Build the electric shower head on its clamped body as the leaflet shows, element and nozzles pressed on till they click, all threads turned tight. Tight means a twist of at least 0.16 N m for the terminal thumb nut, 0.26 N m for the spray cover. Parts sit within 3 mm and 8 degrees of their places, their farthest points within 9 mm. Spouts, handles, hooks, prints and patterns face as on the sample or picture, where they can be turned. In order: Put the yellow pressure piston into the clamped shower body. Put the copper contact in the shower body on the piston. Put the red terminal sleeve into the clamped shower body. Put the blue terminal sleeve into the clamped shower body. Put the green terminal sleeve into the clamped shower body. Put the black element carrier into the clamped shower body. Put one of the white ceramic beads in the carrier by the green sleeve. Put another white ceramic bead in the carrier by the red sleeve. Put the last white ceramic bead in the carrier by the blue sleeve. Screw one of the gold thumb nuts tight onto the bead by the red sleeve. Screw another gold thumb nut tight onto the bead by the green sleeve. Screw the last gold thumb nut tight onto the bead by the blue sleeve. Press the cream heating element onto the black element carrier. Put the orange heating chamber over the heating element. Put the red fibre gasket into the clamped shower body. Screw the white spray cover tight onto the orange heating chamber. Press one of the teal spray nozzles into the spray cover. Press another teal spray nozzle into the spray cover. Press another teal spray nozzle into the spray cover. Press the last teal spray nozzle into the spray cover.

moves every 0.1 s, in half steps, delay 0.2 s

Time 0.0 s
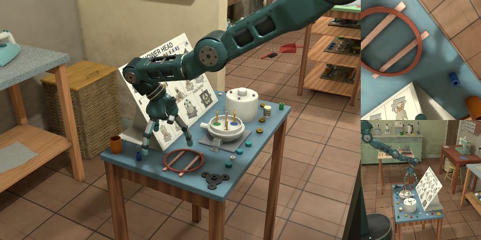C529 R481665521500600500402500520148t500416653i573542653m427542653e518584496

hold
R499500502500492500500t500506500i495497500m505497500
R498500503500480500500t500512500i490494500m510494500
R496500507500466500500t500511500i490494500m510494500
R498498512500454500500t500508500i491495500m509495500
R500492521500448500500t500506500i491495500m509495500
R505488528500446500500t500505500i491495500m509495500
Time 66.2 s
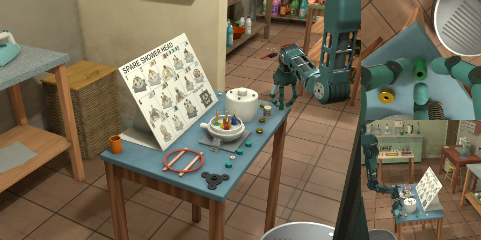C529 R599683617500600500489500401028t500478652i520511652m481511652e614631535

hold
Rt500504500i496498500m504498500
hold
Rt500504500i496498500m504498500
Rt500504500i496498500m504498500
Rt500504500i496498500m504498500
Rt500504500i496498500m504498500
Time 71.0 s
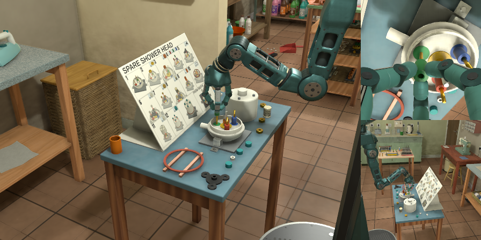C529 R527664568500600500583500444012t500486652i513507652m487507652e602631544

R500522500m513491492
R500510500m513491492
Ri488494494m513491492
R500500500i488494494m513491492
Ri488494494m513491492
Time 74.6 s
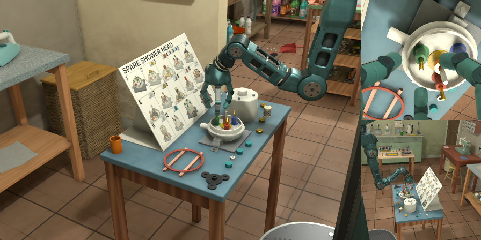C529 R528660568500600500583500444084t500448658i543525658m457525658e600631544

Rt500484495
hold
hold
Rt500499500
hold
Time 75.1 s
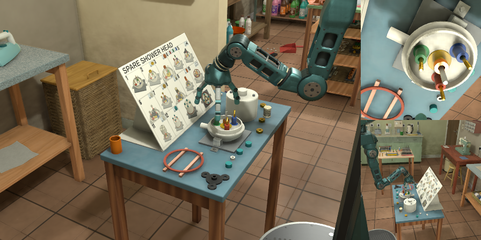C529 R528660568500600500583500444148t500416652i572542653m428542653e600631544

Rt500506500i498499500m502499500
R498496495500498500500t500512500i493496500m507496500
R495492488t500512500i490494500m510494500
R493490480501498498500t500509500i490494500m510494500
R488488473501498498500t500506500i490494500m509495500
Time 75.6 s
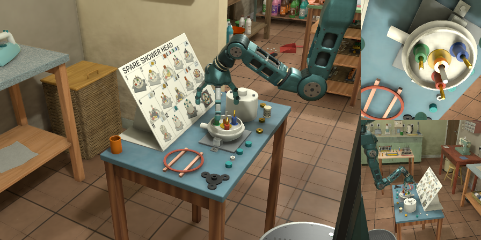C529 R527659567500600500583500445133t500427652i565538653m435538653e600630544

R485488462t500504500i490494500m509495500
R483490452500504500500t500504500i490494500m510494500
R485498441500510500500t500506500i490494500m509495500
R486506435500516500500t500508500i490494500m510494500
R491516431500522500500t500508500i490494500m510494500
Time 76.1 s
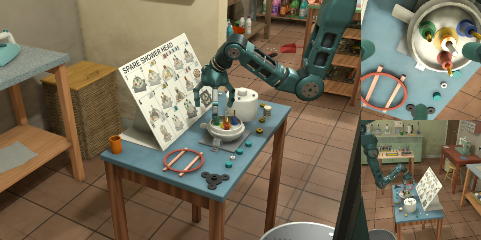C529 R523657555500600501582500443103t500436653i550529653m449529653e596630542

R495522431497526501500t500508500i490494497m510494499
R499526433497526501500t500508500i490494492m510494494
R499530436500526500500t500508500i490494488m510494489
R499532436500526500500t500510499i490494487m511494485
R497532436499526502500t500512494i490494492m510494490
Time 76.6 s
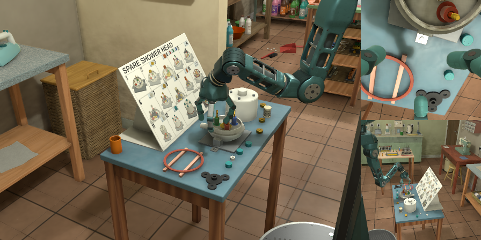C529 R522663537500600501567500426069t500449653i533519645m466520647e594629537

R495530435497526501500t500512489i491495496m509495495
R491528433498524499500t500512486m508495499
R491526433500524500500t500511490i496497499m505497499
R491526433500524500500t500509495
R494526433498524499500t500507499
